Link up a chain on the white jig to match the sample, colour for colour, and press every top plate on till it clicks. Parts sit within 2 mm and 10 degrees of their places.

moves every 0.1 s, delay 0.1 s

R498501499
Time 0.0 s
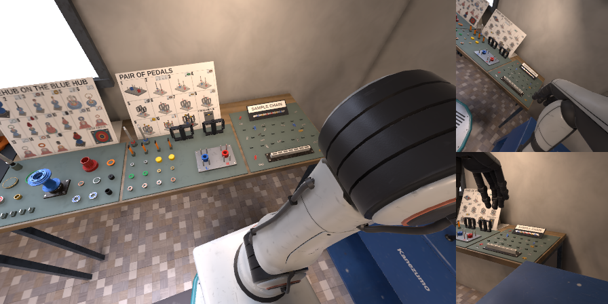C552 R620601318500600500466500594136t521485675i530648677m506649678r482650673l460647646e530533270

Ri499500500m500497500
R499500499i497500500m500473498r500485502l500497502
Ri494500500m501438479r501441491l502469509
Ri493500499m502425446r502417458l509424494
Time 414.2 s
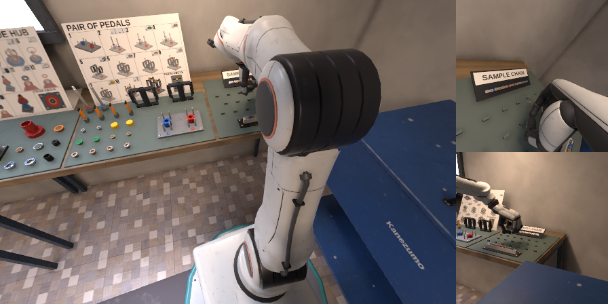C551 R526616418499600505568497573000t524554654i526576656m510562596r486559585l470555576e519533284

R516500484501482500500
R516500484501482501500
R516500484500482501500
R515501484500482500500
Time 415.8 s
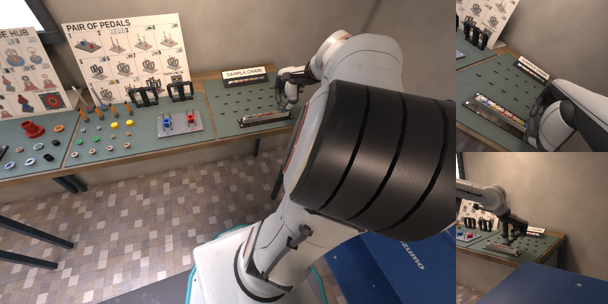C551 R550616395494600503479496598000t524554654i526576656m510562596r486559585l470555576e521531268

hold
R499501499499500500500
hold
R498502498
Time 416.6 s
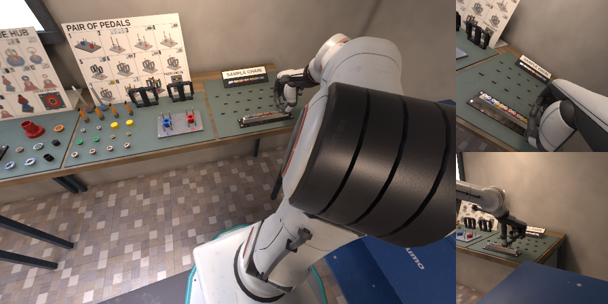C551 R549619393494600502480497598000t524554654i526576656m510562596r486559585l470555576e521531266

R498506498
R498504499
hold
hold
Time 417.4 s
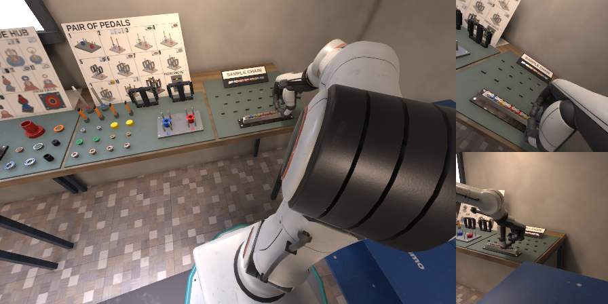C551 R549620392494600502480497598000t524554654i526576656m510562596r486559585l470555576e520531266

hold
hold
hold
Rl500499500
Rt500501500i500499500
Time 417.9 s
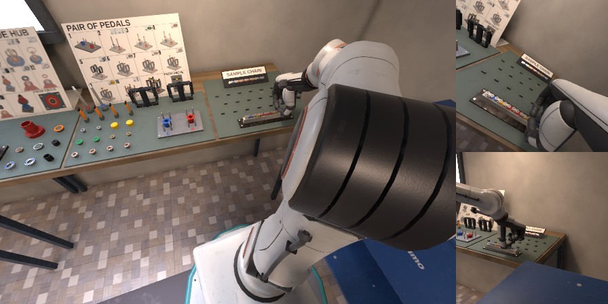C551 R549620392494600502480497598000t524554654i526577656m510562596r486559585l470555576e521531266

Rt500499500i500501500l500501500
Rl500501500
Rt500497500i500502500
Rt500496500i499506500m500500503r500500503l501500502
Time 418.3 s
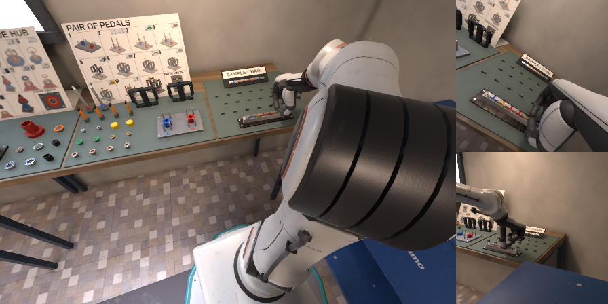C551 R548620392494600502480497598000t524553654i526578656m509562596r486559586l469556576e521531266

Rl501499503
Rm499500503r500500503
Rm499500503r500500503l500500502
Rm500500503r500500503l500500503
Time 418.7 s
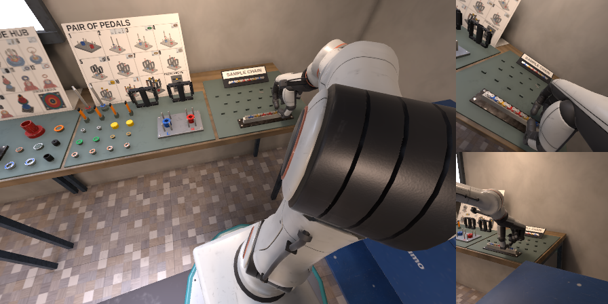C551 R549620392494600502480497598002t524550654i526583656m509562600r486559589l470555580e521531266

Rm500500503r500500503
R499496499m500500503r500499502l501500503
R500490500m500500503
R504488503r500499501l500501502
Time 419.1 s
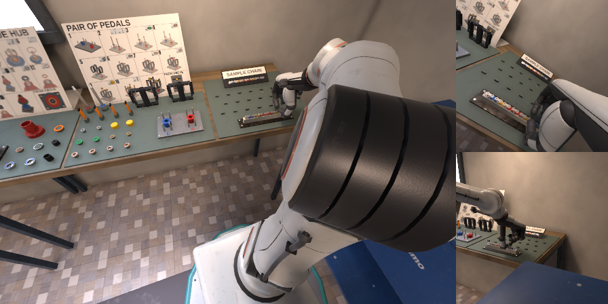C551 R549618392494600502480497598002t524549654i526584656m509562604r486558593l470555583e520531266

R508491505r500499501
R506495503r500499501
R502498501
hold
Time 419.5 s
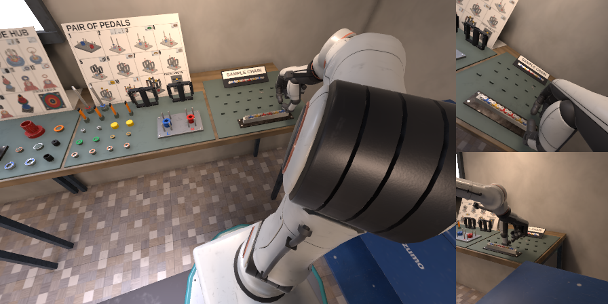C551 R552615394494600502480497598002t524549654i526584656m509562605r486557594l469555584e521531267

hold
R496501507500507500500t500498500i499502500
R493501514500513500500t500495500i499505500
R492501516500516499500
R493501516500518499500
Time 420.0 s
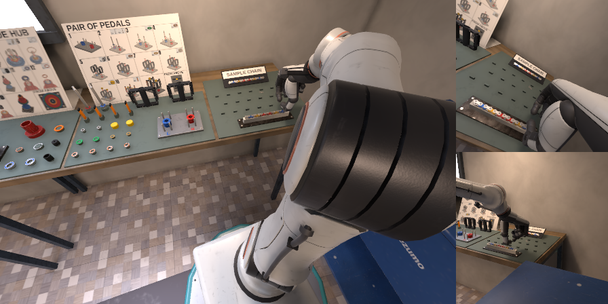C551 R550616398494600502492497600007t524546654i525587656m509562605r486557594l469555584e521531268

R492500516500519499500
R492500516501518499500
R492500516501518499500
R492500516501518499500
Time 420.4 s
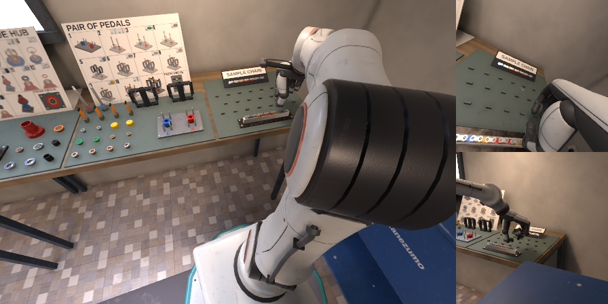C551 R548616405495600503519498598009t524545654i525588656m509562605r486557594l469555584e522531270

R492500516501518499500
R492500516500518499500
R492500516500518499500
R492501516500518499500
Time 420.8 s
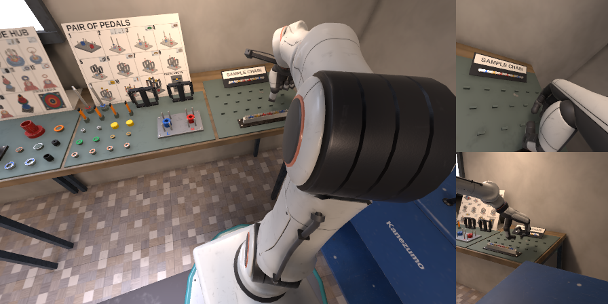C551 R545615412496600505546498589009t524545654i525588656m509562605r486557594l469555584e522531276

R492501516501518499500
R492501516500518499500
R492501516500518499500
R492501516500518499500
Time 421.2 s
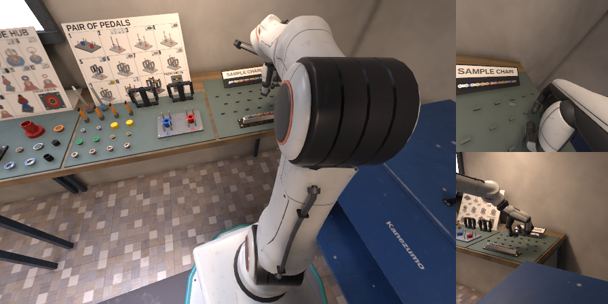C551 R543615420498600506568497573009t524545654i525588656m509562605r486557594l469555585e521533286

R492503515500518499500
R493505515500518500500
R493508514500517500500
R494510513500517500500
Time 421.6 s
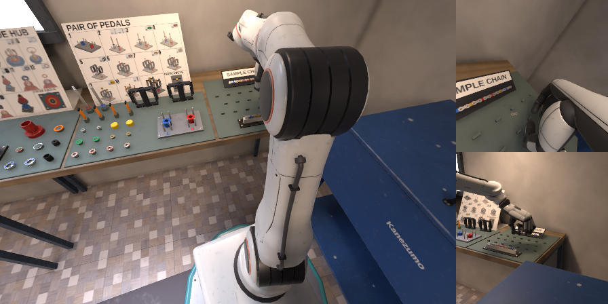C551 R540616427500600507586497552009t524545654i525588656m509562605r486557594l469555584e518537299

R495512511500516499500
R495513508499513499500
R496509504499507500500
R499503501500502500500
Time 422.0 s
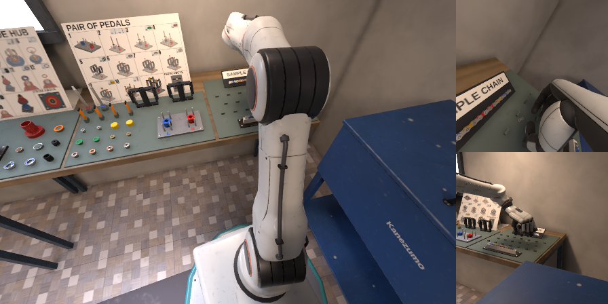C551 R538621431502600506595497532009t524545654i525588656m509562605r486557594l469555585e516542309

hold
hold
R499501498
hold
R500502501500502500500t500507500i500495500
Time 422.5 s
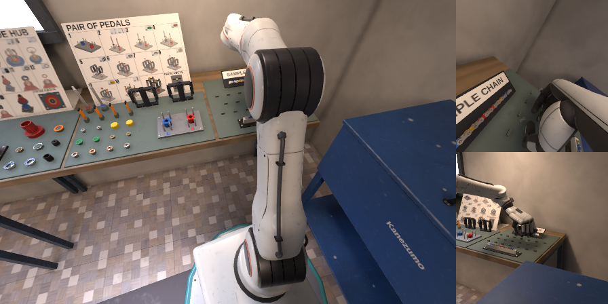C551 R538622431502600506595496531009t524545654i525588656m509562605r486557594l469555585e516542309

R502506506500505500500
R503510507500506500500i500495500
R502512504500505500500i500495500
R501509501500503500500t500501500i500495500
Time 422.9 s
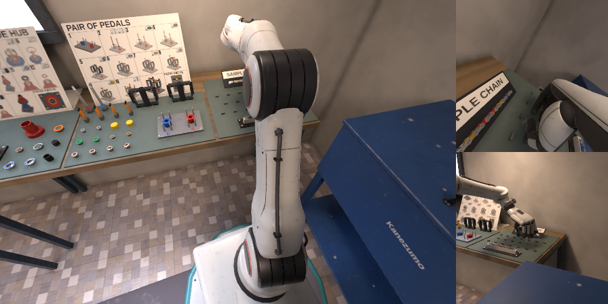C551 R539625434502600506597497525000t524551654i525584657m509562605r486557594l469555585e515545314

Rt500502500i501495500
Rt500503501i501495500
R499500498t500504501i501495500
Rt500504500i500496500
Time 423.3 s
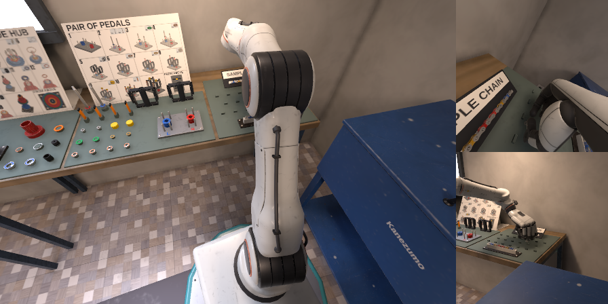C551 R540626434502600505597497523000t524554655i526577657m509562605r486557594l469555585e515545315

R499503499t500505500
R499506499t500502498i500497498
R499508499t501509495i502489494m500500497r500500497l501500498
R500506499t501506496i501492496m500500495r500500496l502501496
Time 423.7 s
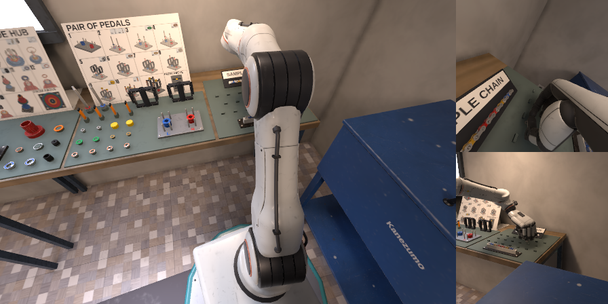C551 R540628434502600505597497523000t524557655i526575657m509562605r486557594l469555584e515545315

R500504498t500501499i500497499r500500496
Ri500499499m500500495r500500496l501501496
R499502499t502510495i502491495m500500496r500500496l500500497
Rt503519490i503483489m500500496r500501496l500500497
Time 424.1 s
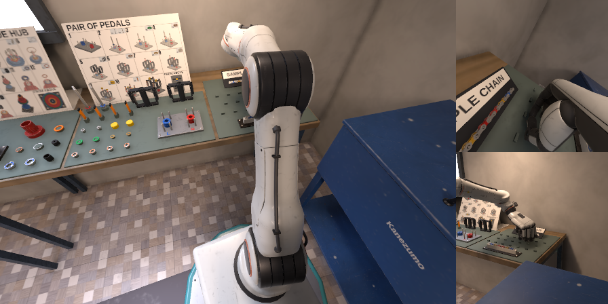C551 R540629434502600506597497523000t524557654i527573656m509562598r486557588l471557579e515545315

Rt504524487i505479486m500500496r500501496l500501497
R499502499t504523487m500500496r499501496l500501497
Ri504479486m500500496r499501496l500501497
R500503498m500501497l500501497
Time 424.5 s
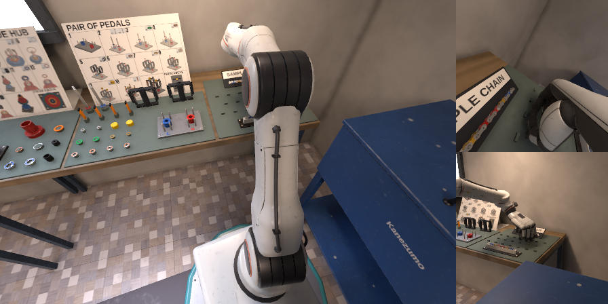C551 R540629434502600506597497523000t524559653i527573655m510562593r486558583l470558575e515545315

Rm500501497r500502498l500501498
Rm500502498r500502498l500501498
hold
Rr499502499
R501503499
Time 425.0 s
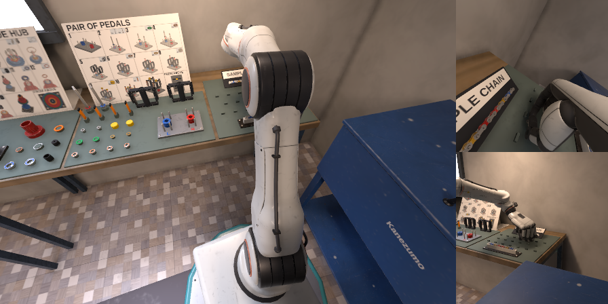C551 R540629434502600506597497523000t524559653i527572655m510564589r486560580l469559572e515545315

R503503499
R506502499
R509502499
R510502500
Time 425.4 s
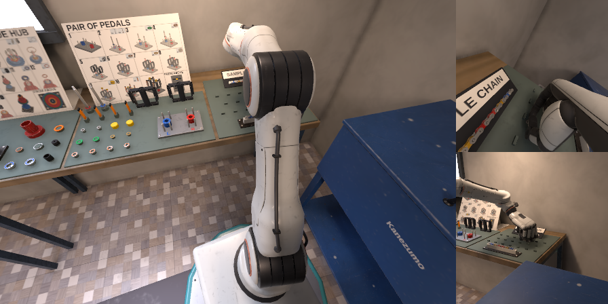C551 R542629434502600506597497523000t524559653i527572655m510564589r485561580l469559572e516545315

R512502500
R514502500
R516502500
R517502501
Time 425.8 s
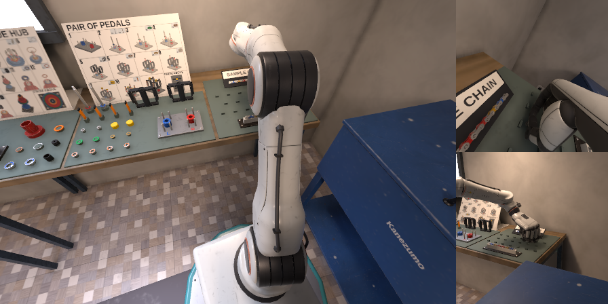C551 R548629435502600505597497523000t524559653i527572655m510564589r485561580l469559572e518545316

R519502501
R520502501
R520502500
R520502500
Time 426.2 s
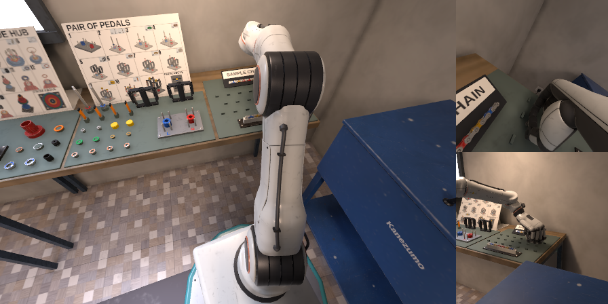C551 R557629436502600505597497523000t524559653i527572655m510564589r485561580l469559572e521546316

R519502501t504519490i504481488m500500498r500501498l500501499
R519502501t503514492i503486491m500501496r500501497l500501498
R518502501t503510495i503490494r500501497l500501497
R517502500t502505497i502495496m500501496r500501497l500501498
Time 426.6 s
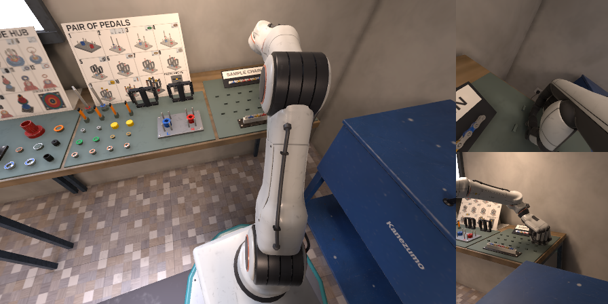C551 R565629437502600505597497523000t524558653i529572656m510565586r486562577l468560570e523546317

R514502500t500500499i498500499m500501497r500501497l499501498
R512502500t499497501i495503501m500500501r500501500l500500501
R511502500t499497501i498502501m499498506r500499504l501498504
R509502499t501502499i501498499m499497509r500498507l502497507
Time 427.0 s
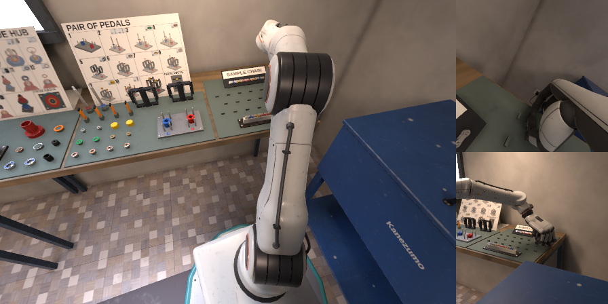C551 R570629437502600505597497523000t524555653i527575656m509565586r486562577l467560570e525547318

R507502499t502512494i503489493m500498508r500498506
R505500499t503520489i504482487m500500503r500499502
R502496499t503517490i502484489m500501497r500501497l501501498
R500492499t502512494i499489493
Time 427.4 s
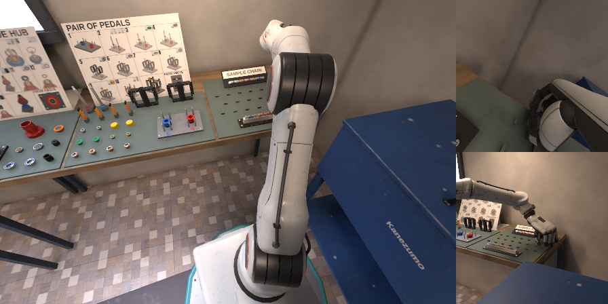C551 R573629437502600505597497523000t523559651i527572654m509563592r486560582l469558575e526547318

R499490499t503507496i503494496m500501496r500501497l500501497
R499493499t502502499i502498499m500501496r500501497l500501497
Rt501497501i501503501m500501496r500501497
Rt500494502i499505502m500501498r499502498l500501499
